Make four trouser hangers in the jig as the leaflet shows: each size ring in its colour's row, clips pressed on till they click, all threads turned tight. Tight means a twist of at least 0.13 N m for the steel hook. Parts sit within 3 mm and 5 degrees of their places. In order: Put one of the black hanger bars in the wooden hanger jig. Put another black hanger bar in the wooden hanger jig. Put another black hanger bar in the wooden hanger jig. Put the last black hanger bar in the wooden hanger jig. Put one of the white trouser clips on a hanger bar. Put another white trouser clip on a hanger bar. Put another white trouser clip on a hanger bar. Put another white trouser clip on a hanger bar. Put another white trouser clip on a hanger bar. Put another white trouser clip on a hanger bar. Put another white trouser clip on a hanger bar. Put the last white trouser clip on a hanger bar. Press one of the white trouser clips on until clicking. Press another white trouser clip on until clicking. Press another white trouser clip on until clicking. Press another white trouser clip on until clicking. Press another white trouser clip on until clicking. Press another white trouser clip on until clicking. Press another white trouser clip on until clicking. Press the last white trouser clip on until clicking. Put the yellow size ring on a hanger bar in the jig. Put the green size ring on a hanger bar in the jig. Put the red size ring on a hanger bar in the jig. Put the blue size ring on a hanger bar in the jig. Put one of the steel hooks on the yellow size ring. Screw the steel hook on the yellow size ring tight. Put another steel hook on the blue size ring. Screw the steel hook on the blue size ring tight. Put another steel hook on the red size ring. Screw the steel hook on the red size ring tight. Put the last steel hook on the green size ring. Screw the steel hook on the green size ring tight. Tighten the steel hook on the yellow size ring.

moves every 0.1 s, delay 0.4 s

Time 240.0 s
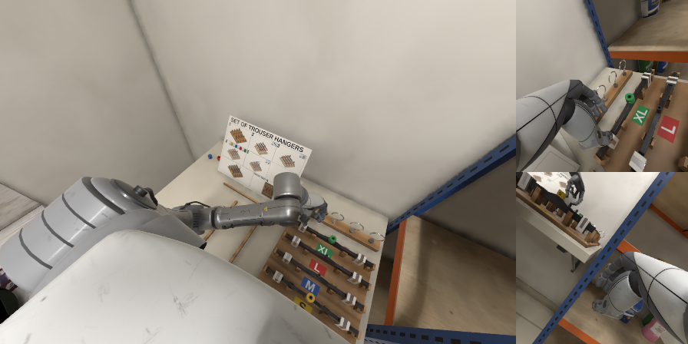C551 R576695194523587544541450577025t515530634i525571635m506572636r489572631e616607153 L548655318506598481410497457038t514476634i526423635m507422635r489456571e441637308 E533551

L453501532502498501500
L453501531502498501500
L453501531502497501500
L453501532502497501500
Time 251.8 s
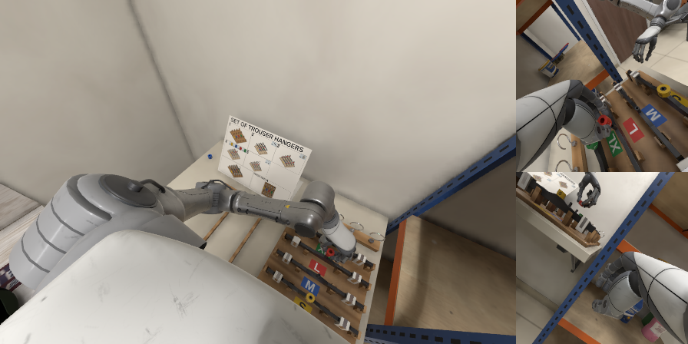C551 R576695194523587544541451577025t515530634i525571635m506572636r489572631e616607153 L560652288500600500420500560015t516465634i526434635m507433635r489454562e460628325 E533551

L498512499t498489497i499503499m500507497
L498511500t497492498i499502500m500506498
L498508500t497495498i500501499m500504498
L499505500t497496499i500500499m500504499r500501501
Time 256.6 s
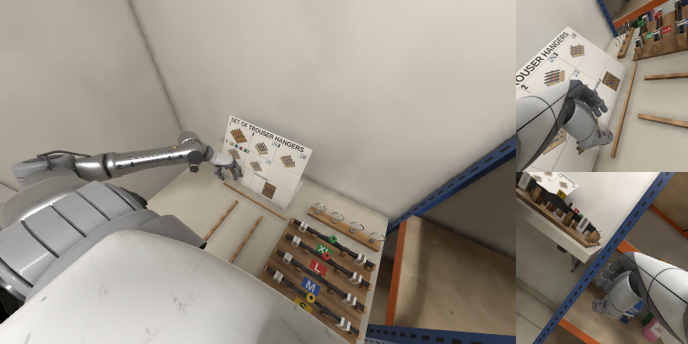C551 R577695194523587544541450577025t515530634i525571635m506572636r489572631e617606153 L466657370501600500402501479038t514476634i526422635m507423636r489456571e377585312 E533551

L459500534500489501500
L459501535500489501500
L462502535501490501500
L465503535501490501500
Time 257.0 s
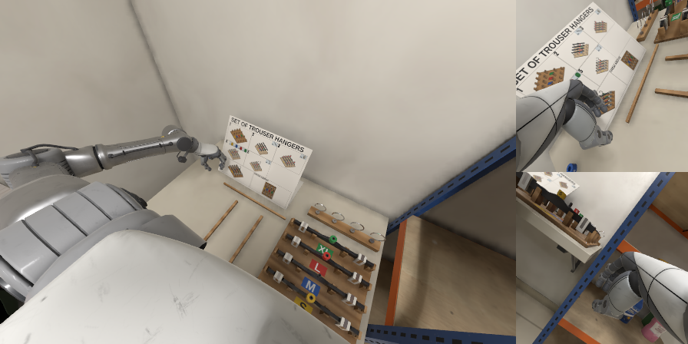C551 R577695194523587544541450577025t515530634i525571635m506572636r489572631e617606153 L448658385501600500407501463038t514476634i526422635m507423636r489456571e375580312 E533551

L473508537501491501500
L484514540501492501500
L498521539500495501500
L512525537
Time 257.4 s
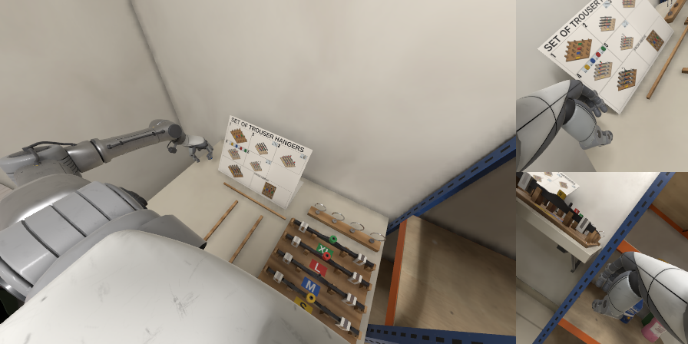C551 R577695194523587544541450577025t515530634i525571635m506572636r489572631e617606153 L431659400501600500414501449038t514476634i526422635m507423636r489456571e376580313 E533551

L519524531501499501500
L518519523
L512511513
L506504504
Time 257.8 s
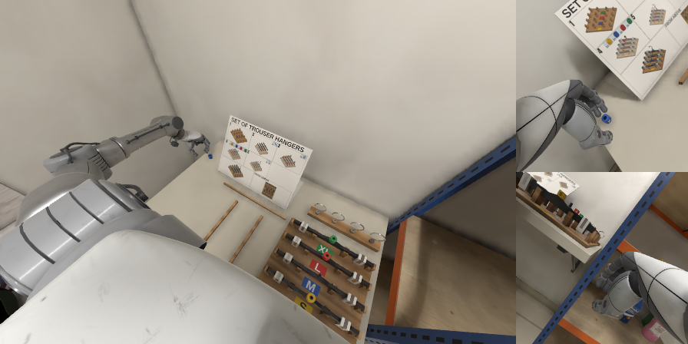C551 R577695194523587544541450577025t515530634i525571635m506572636r489572631e617606153 L426666417501600499419500441038t514476634i526422635m507423636r489456571e385588322 E533551

hold
hold
hold
hold
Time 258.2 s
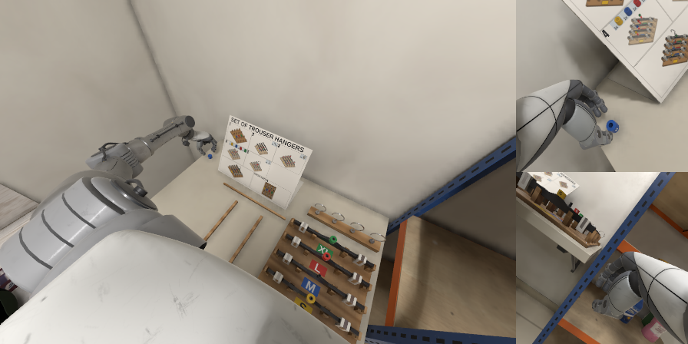C551 R577695194523587544541451577025t515530634i525571635m506572636r489572631e617606153 L431673426500600500420500440038t514476634i526422635m507423636r489456571e399595331 E533551

hold
hold
hold
L501498498
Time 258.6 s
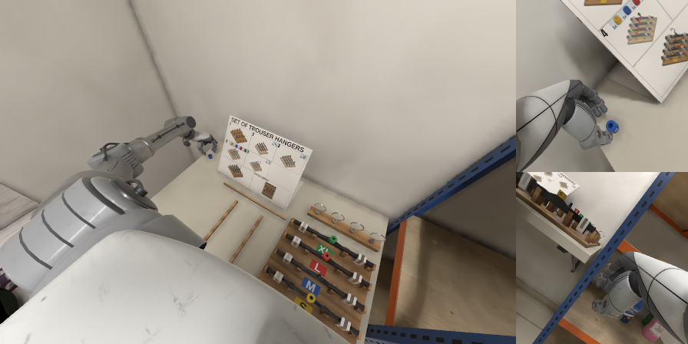C551 R577695194523587544541451577025t515530634i525571635m506572636r489572631e617606153 L432674426500600500420500441038t514476634i526422635m507423636r489456571e400595331 E533551

hold
hold
hold
L499506498
L498513497
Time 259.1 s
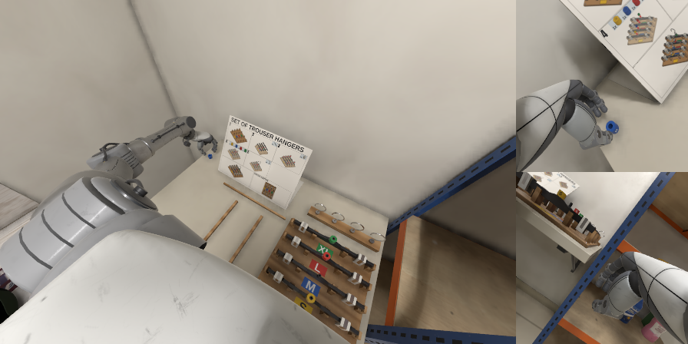C551 R577695194523587544541451577025t515530634i525571635m506572636r489572631e617606153 L432674426500600500420500441038t514476634i526422635m507423636r489456571e399595331 E533551

L499515498
L500512499
L501509498
L500504498
hold
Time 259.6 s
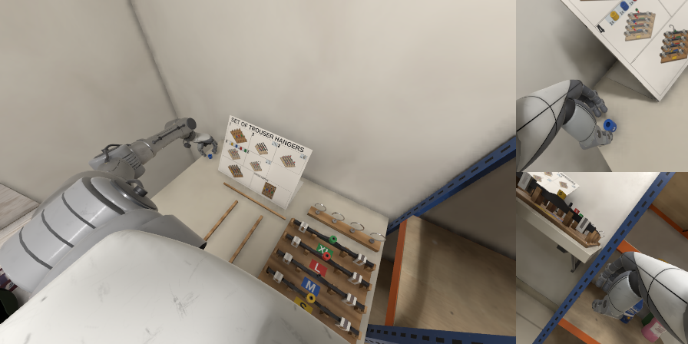C551 R577695194523587544541451577025t515530634i525571635m506572636r489572631e617606153 L432677425500600500420500441038t514476634i526422635m507423636r489456571e401597331 E533551

hold
hold
Lt501496500i500503500m500504500
L500499499500501500500t501493500i500506500m500506500
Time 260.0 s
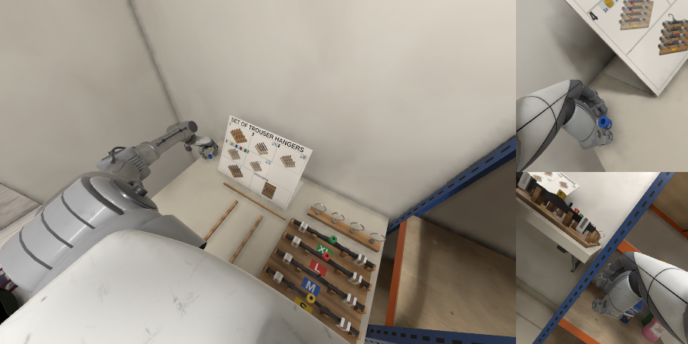C551 R577695194523587544541451577025t515530634i525571635m506572636r489572631e617606153 L432681425500600500420500441038t514476634i526422635m507423636r489456571e403599331 E533551

Lt501495500i500509500
L500499499500499500500t501496500i500504500m500506500
L500498499500499500500t501496500i500505500m500505500
L499498499500501500500
L500499499500501500500t500497499i500502500m499503499
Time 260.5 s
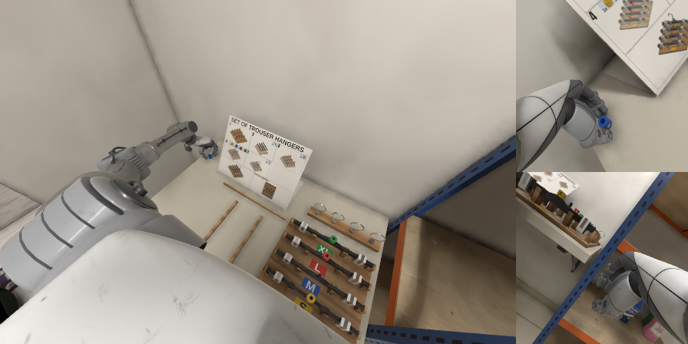C551 R577695194523587544541451577025t515530634i525571635m506572636r489572631e617606153 L432681425500600500419500441031t515473634i526425635m507426636r489456571e403599332 E533551

L500497499500499500500t502480493i498509497m499511495r500500498
L498488497t504467486i497516494m499518492r500500497
L496478494t503467486m499518491r500500497
L493473489500501500500t503469487i498515494r500500497
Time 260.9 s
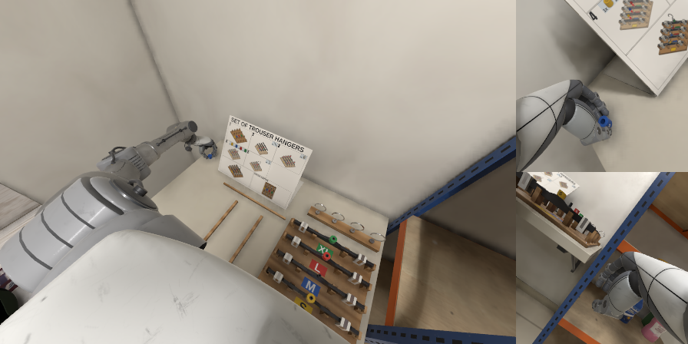C551 R577695194523587544541451577025t515530634i525571635m506572636r489572631e617606153 L432681425500600500419500441020t516468634i526432635m507432636r489456571e403599332 E533551

L491472485500502500500t502475490i499512496m499516493r500500497
L488466481500502500500t501477491i499511496m500514494r500500497
L486460477500502499500t500483494i498508498m500511496r500499497e465469481
L489457472500503499500t500488497i498505499m500509497r500499497
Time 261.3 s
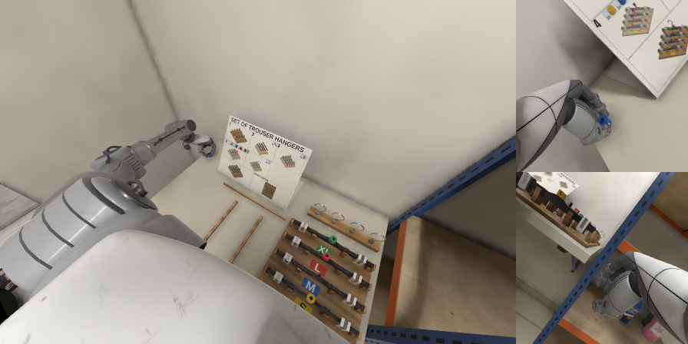C551 R577695194523587544541451577025t515530634i525571635m506572636r489572631e617606153 L431676424500600500420500440014t516464633i525435634m507433635r489456569e399597330 E533551

L497458467499504500500t499492498i499503499m500507498r500499497
L513465464499504500500t499495499i500502499m500505498r500499497
L528475463499504499500t499496499i500500499
L538487464499503499500t498498499i500499500m500503498
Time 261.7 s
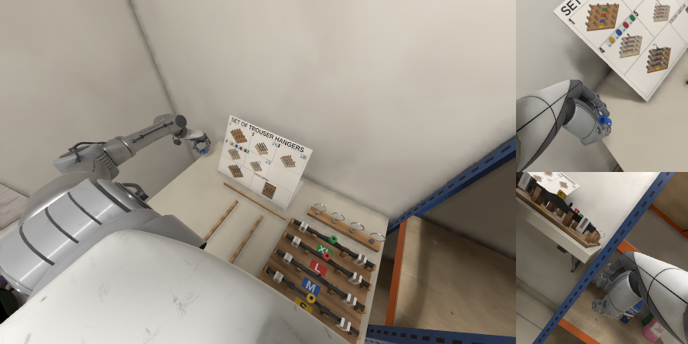C551 R577695194523587544541451577025t515530634i525571635m506572636r489572631e617606153 L426663417500600501418500443014t516464633i526435635m506433635r489456565e386587323 E533551

L544494467499503500500t498498499m500503499r500500501
L547498469500503500500t499493498i500501500m500505498r500500502
L547499470500503499500t499487496i499505498m500507497
L546499469500503499500t500479493i499509497m500511495r500499500
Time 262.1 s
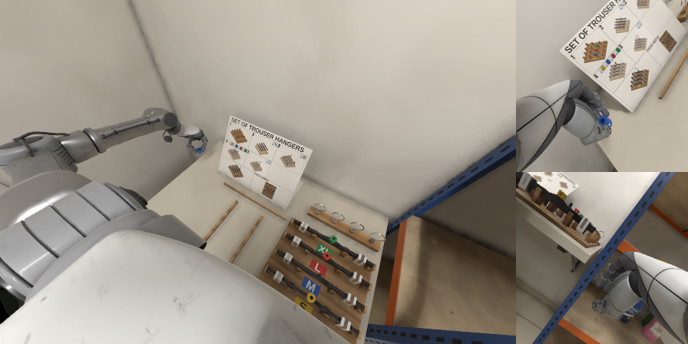C551 R577695194523587544541450577025t515530634i525571635m506572636r489572631e617606153 L431648403500600500415500447017t516466634i525435635m507433636r489454561e375573315 E533551

L546498469500503499500t500479493r500499499
L546498469t500478492i499509497m499512494r500499498
L546499469499502499500t500479493i498508498m499512495
L546499469500503499500t500480493i498507498
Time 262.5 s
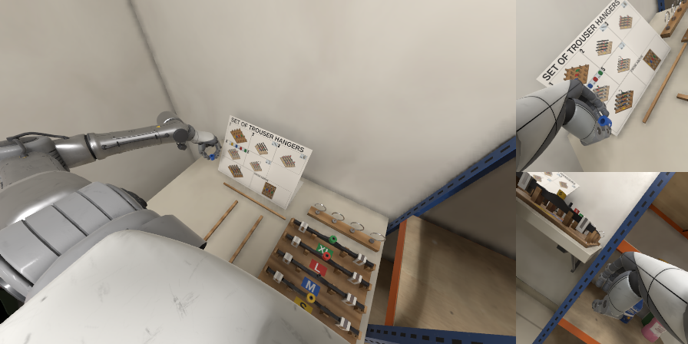C551 R577695194523587544541451577025t515530634i525571635m506572636r489572631e617606153 L450647390499600500413499451016t516466634i525435634m507433635r489454563e374573314 E533551

L546498469500503500500t500482494m500511496
L546498469500503499500t499484495i499506498m500509496
L546498470500503499500t499487496i499504498m500508497
L546499470500503499500t498489497i499503499m499507497r500500499
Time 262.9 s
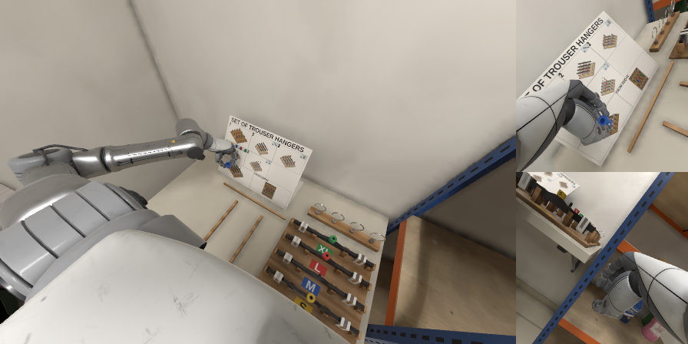C551 R577695194523587544541451577025t515530634i525571635m506572636r489572631e617606153 L470647377500600500412500453015t516465633i526436634m507433635r489453561e378583314 E533551

L546499470499503500500t498491497i500502499m499506497e534535508
L546499469499503500500t498490497m499507497
L546498469500503499500t498490497i500503499
L545498469500503499500t499485495i499506498m500509496
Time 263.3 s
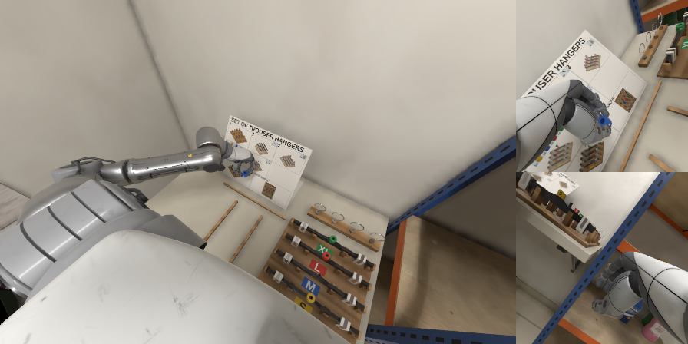C551 R577695194523587544541451577025t515530634i525571635m506572636r489572631e617606153 L490646364500600500410500457015t516465634i525435634m507433635r489453561e387597317 E533551

L545499469500503500500t499482494i499507498m500510496
L545498470500503500500t499482494m500511496
L546498470t499482494i498507498
L545499469500502499500t499482494
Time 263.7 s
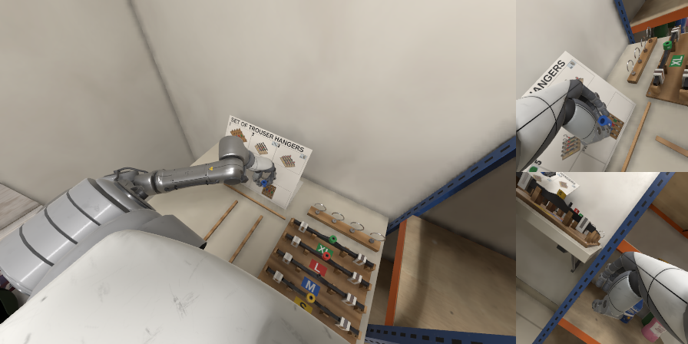C551 R577695194523587544541451577025t515530634i525571635m506572636r489572631e617606153 L510646351500600500408500461016t516466634i526435634m507433635r489453560e402611320 E533551

L545499469500503499500t498484495i499506498m499510496
L544498470500503500500t498486495i499505498
L544498470500503500500t498489497i500503499m499508497
L543499471500503500500t497492498i500502500m500506498
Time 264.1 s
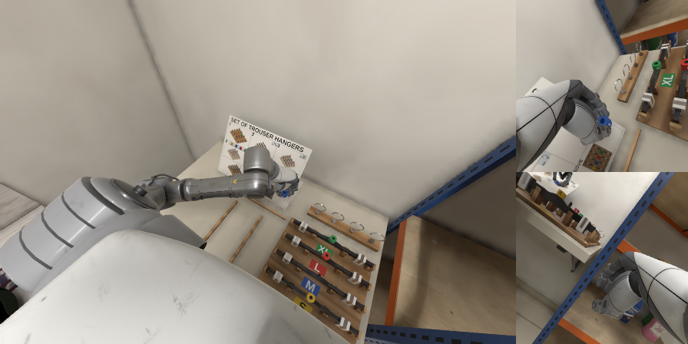C551 R577695194523587544541451577025t515530634i525571635m506572636r489572631e617606153 L529646339500600500407500464015t516465633i526436634m507433635r489453560e422622323 E533551

L539499474t497492498
L528498481500501499500t497491497
L518498487500501499500t497492498i499502499
L511499491t497493498i499501499m500505498
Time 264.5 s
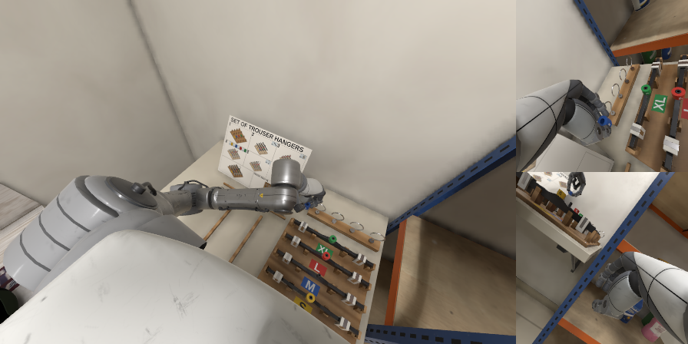C551 R577695194523587544541451577025t515530634i525571635m506572636r489572631e616606153 L549645326500600500405500468015t516466633i525435634m507433635r489453560e444628323 E533551

L509499493500501499500t497494499
L505499496t497494499
L501499498t497491498i500502500m499506498
Lt497491497
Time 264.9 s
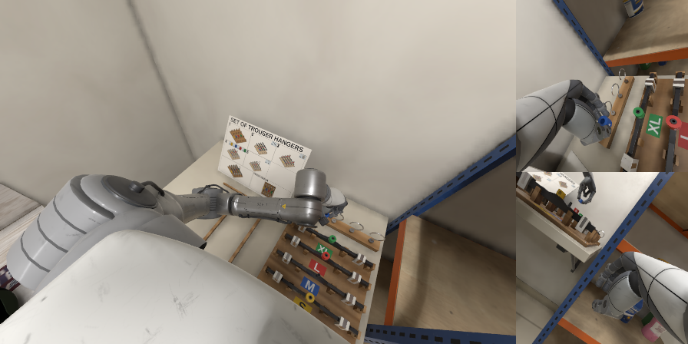C551 R576695194523587544541451577025t515530634i525571635m506572636r489572631e616606153 L562645317500600500404500470016t516466634i526435635m507433636r489453560e458630321 E533551

Lt497492498
Lt497494498m500505498r500500501
Lt498496499i500501500r500501502
Lt498497499m500504499r500501503
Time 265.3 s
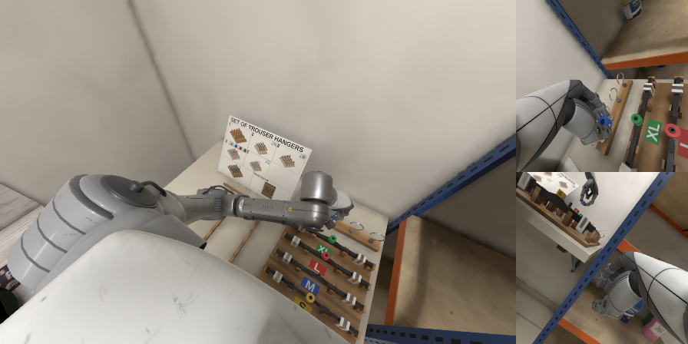C551 R576695194523587544541451577025t515530634i525571635m506572636r489572631e616606153 L565645315500600500404500471017t516467634i525435634m507433636r489453560e462631320 E533551

Lt498497499i500499500m500503499r500501503
L498500500t499497500r500501503
L497500501t499498500r500501503
Lt499497499r500501503
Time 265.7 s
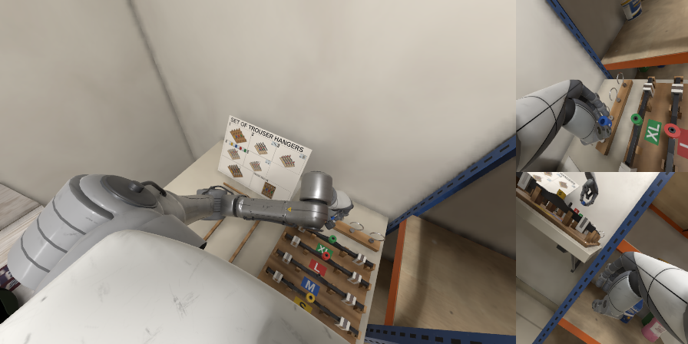C551 R576695194523587544541451577025t515530634i525571635m506572636r489572631e616606153 L565645315500600500404500471017t516467634i525435635m507433636r489454561e462631320 E533551

Lt499497499m500502499
Lt499498499r500501502
Lt499496499m500503499
Lt500493498i500502499m500504498r500500499 B497499500
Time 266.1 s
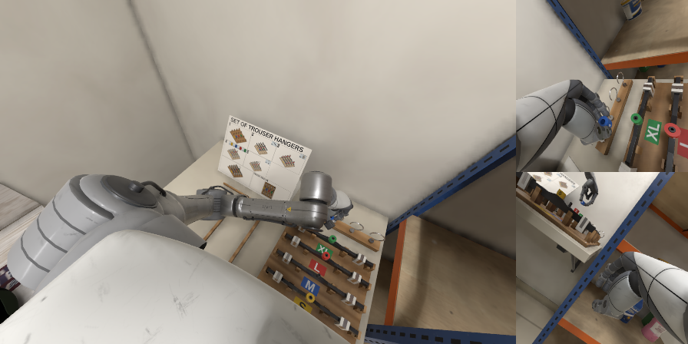C551 R576695194523587544541451577025t515530634i525571635m506572636r489572631e616606153 L565645316500600500404500471018t515468635i526434635m507433636r489455565e461631320 E533551

Lt500490498i499503499m500505498r500499497 B487498500
L498499498500500500500t500490498m500506498 B473495500
Lt500487497i499504499m499508497r500499497 B460492500
Lt500489497r500499497 B450490500
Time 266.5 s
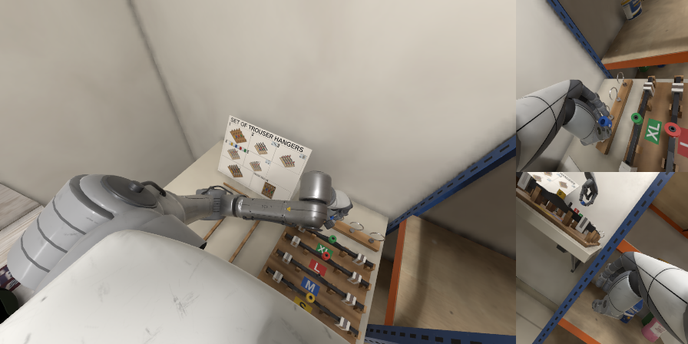C551 R576695194523587544541451577025t515530634i525571635m506572636r489572631e616606153 L565645316500600500404500471018t516468634i525434635m507433636r489456567e461631320 E533551

Lt499492498i500503500m499506498 B443489500
L500499500t499495498i500501500m500505498r500499498 B440488501
Lt499496499m500504499 B441488501
Lt499497499i500500499r500500501 B445489500
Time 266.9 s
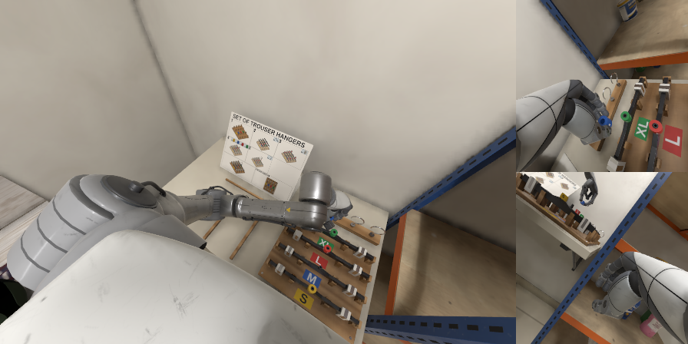C551 R576695193523587544541451577025t515530634i525571635m506572636r489572631e615606151 L564646314500600500404500471016t516466634i525435635m507433636r489455564e460631317 E533551

Lt499498500m500503499r500501503 B453491500
Lt499498499i500499500r500502504 B464493500
Lt499496499i500500501r500501504 B477496500
Lt499495499r500500502
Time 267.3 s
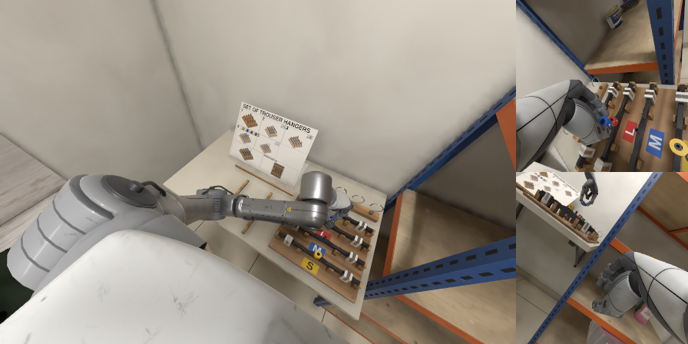C551 R576695194523587544541450576025t515530634i525571635m506572636r489572631e616607154 L565645316500600500404500471017t516467634i525435635m507433636r489454561e462631321 E533551

Lt499492498i500503499m500505498r500500499
Lt499493498i500502499r500499498
Lt499495499m500504498
Lt499497499i500499500
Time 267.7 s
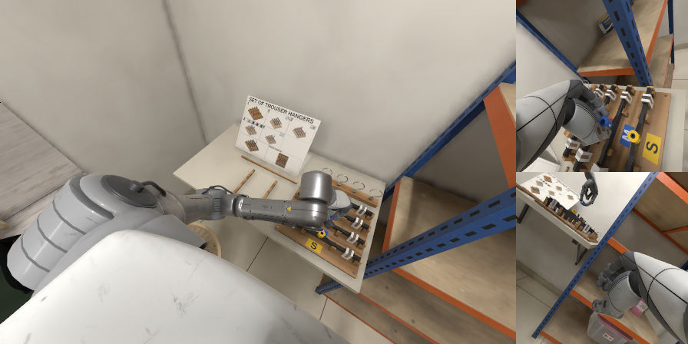C551 R577695195523587544541450576025t515530634i525571635m506572636r489572631e617607155 L565645317500600501404501471018t516468634i525434635m507433636r489456566e462631322 E533551

Lt499497499r500501501
Lt499497499m500503499
Lt499493499i500502500m500504499
Lt499489497i499504499m500506498r500499499
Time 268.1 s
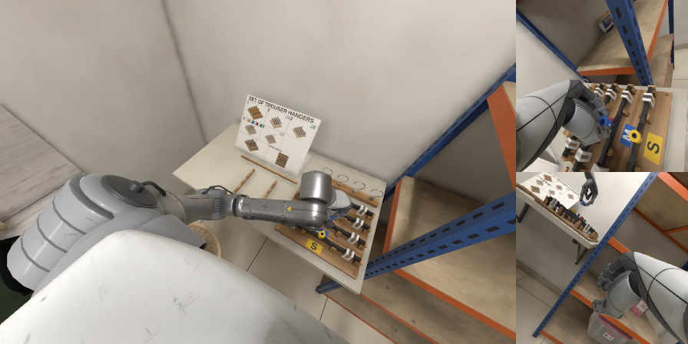C551 R576695194523587544541451577025t515530634i525571635m506572636r489572631e616606152 L565646315500600500404500471017t516467634i526435635m507433636r489455564e461631319 E533551

Lt500487497i499505499m499508497r500499497
Lt499490497i499504499m499507497
Lt499493499i500502500m500506498r500499497
Lt498495499i500501500m500505498r500499499
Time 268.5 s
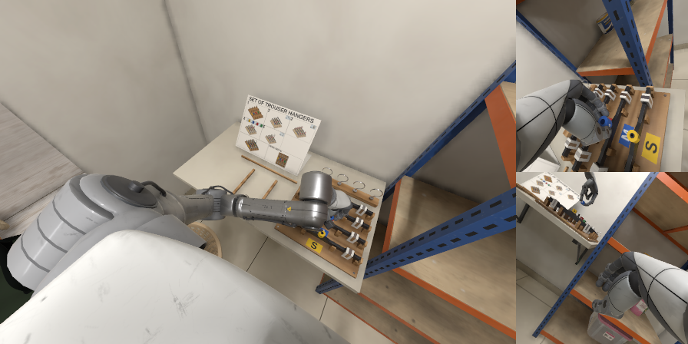C551 R576695194523587544541450576025t515530634i525571635m506572636r489572631e616606154 L565645316500600500404500471018t516467634i526434635m507433636r489456565e461631320 E533551

Lt498496499r500500501
Lt499497499i500500499m500504499r500501503
Lt499497499i500499500m500503499r500502503
Lt499497499r500501503
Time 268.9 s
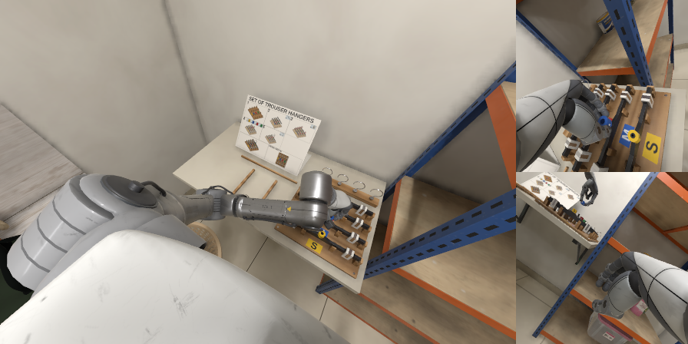C551 R576695194523587544541450577025t515530634i525571635m506572636r489572631e616606153 L565645316500600500404500471016t516466634i525435635m507433636r489454562e461631320 E533551

L500501501t499497499r500501503
L504507507t499498499r500500503
L509512513499500500500t500498500m500502499
L510513514t500498500r500500502
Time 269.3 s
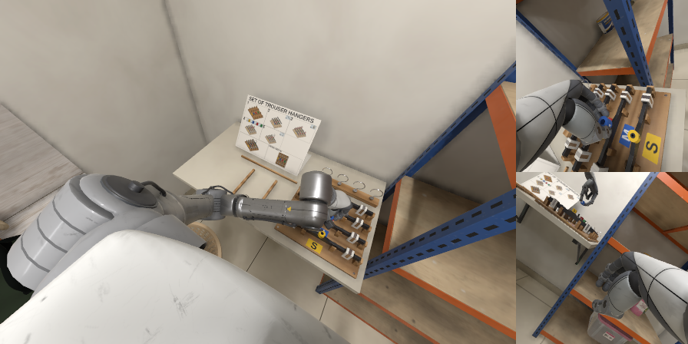C551 R576695194523587544541451577025t515530634i525571635m506572636r489572631e616606153 L565645316500600500404500471018t516468634i526435635m507434636r489455564e461631320 E533551

L508511512t500496499
L503506507500500499500t500497499
Lt500497499
L498499499t499498500
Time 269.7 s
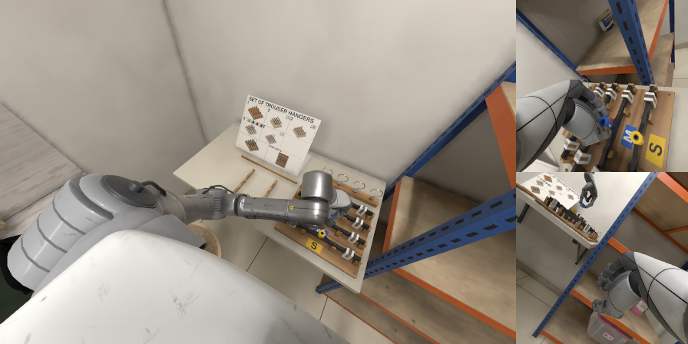C551 R576695194523587544541450577025t515530634i525571635m506572636r489572631e616606153 L567648319500600499404500471018t515468634i526434635m507434636r489456567e462630321 E533551

Lt500497500m500503499
Lt500496499i500501500m500504499r500500499
L499499500t500496499m500503499
Lt500497499
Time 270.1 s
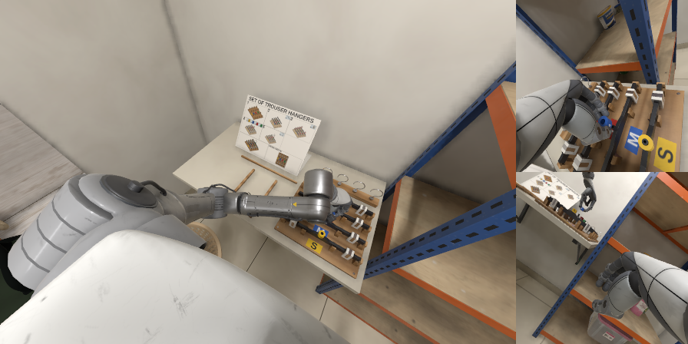C551 R576695194523587544541451577025t515530634i525571635m506572636r489572631e616606153 L570652322500600499404500471018t516468634i526434635m507433636r489456569e462630321 E533551

Lt499498500
Lt499498500r500500501
Lt500498500i500499500
Lt500497499
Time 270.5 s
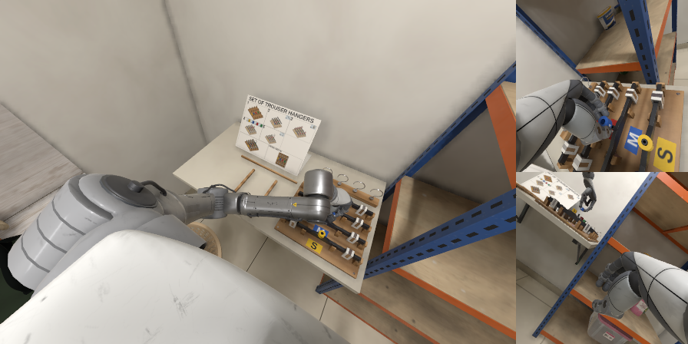C551 R576695194523587544541451577025t515530634i525571635m506572636r489572631e616606153 L570651322500600499404500471018t516468634i526435635m507433636r489456568e462630321 E533551

Lt500497499
Lt500498499
L499500500
L499505499500501500500
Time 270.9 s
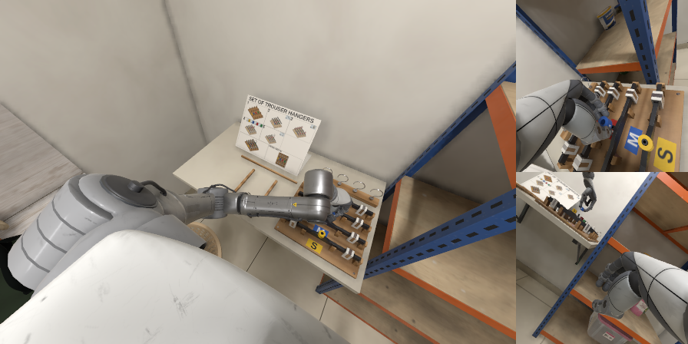C551 R576695194523587544541450577025t515530634i525571635m506572636r489572631e616606153 L570651322500600499404500471018t515468635i526435635m507433636r489456569e463630321 E533551

L500509499r500501501
L499512499t500497500i500501500
L499512499t500495499r500500499
L499509500500500500500t500495499
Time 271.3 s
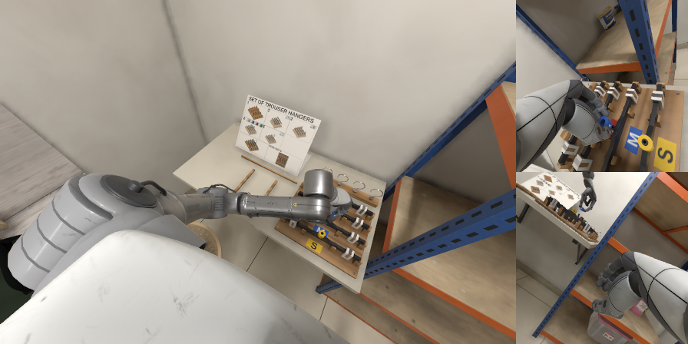C551 R576695194523587544541451577025t515530634i525571635m506572636r489572631e616606153 L570652322500600499404500471019t515468634i526434635m507433636r489456569e463630321 E533551

L499506500t500496499
L498505500t500497500
L498504500t500498500
hold
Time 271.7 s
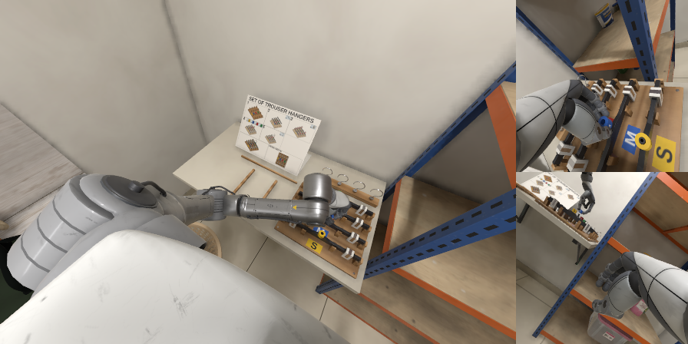C551 R576695194523587544541451577025t515530634i525571635m506572636r489572631e616606153 L570656321500600499404500472018t515468635i526435635m507433636r489457569e462631319 E533551

Lr500500501
L499499499
Lt500498499
Lt500498499
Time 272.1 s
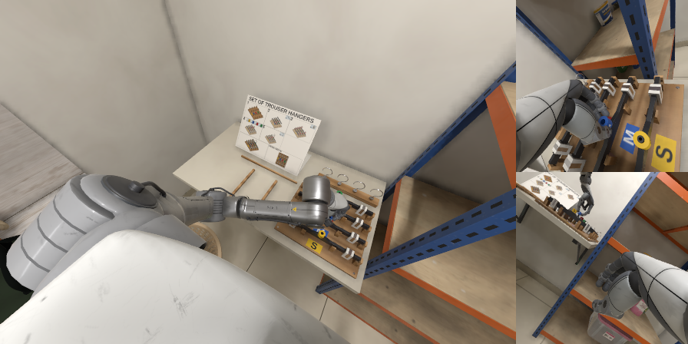C551 R576695194523587544541451577025t515530634i525571635m506572636r489572631e616606153 L570659322500600499404499472018t515468635i526435635m507433636r489456568e461632319 E533551

Li500499500
hold
L499501500t500498500m500501500
L498505500500501500500t500499500i500501500
L498508500t500501500i500501500m500499500
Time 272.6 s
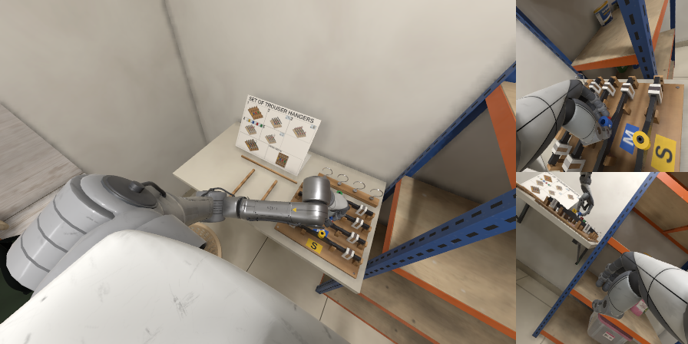C551 R576695194523587544541451577025t515530634i525571635m506572636r489572631e616606153 L570659321500600499404500472018t515468634i526435635m507433636r489456569e461632319 E533551

L498506500i500499500
Lt500501500m500499500
L499499499t500502500i500498500m500499500
L499496499t499504500i500496500m500496500
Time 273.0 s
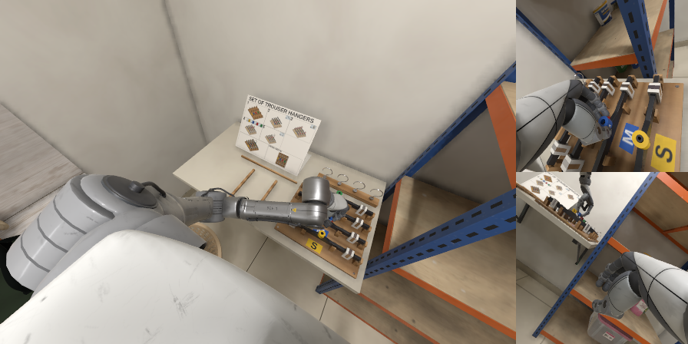C551 R576695194523587544541451577025t515530634i525571635m506572636r489572631e616606153 L570661322500600499404499473019t515468635i526434635m507433636r489456569e461632319 E533551

L499490499t499507500i500492500m500492499r500500501
L499484500500499500500i500491500m500492499
L498483500t500502499i500494500r500500502
L499485500
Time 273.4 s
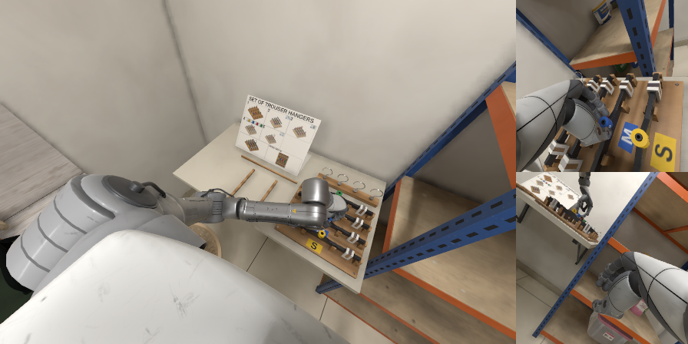C551 R576695194523587544541451577025t515530634i525571635m506572636r489572631e616606153 L570662321500600499404499473022t515470635i526433635m507431636r489456569e460632318 E533551

Lt500499500m499500500
L499497500
hold
hold
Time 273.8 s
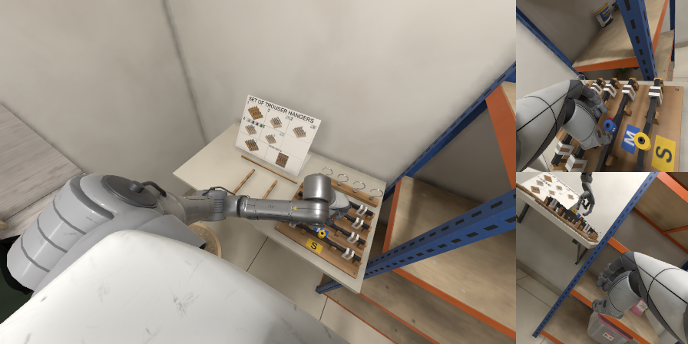C551 R576695194523587544541451577025t515530634i525571635m506572636r489572631e616606153 L570656321500600499404499472036t514476634i526424635m507423635r489456571e462631319 E533551

hold
Lt500502500i500497501m500502499
Lt498511502i498487503m499514491
Lt496523501i495475501m499526473
Lt495529499i493471498m500524458
Lt496524497i493478496m501515461
Lm501505477
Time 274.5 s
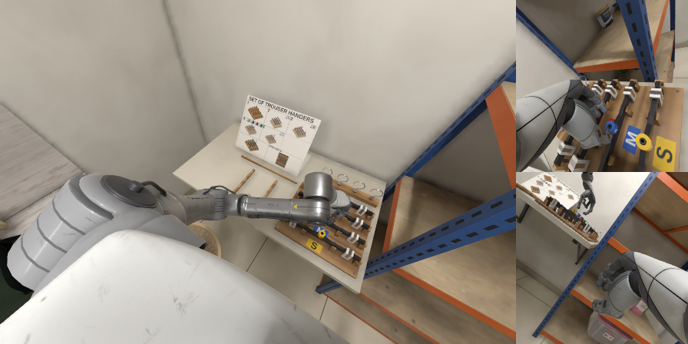C551 R576695194523587544541451577025t515530634i525571635m506572636r489572631e616606153 L570655321500600499404499472036t514475634i526423636m506424635r489456571e462631320 E533551

hold
Lm500500494
hold
Lm500499497
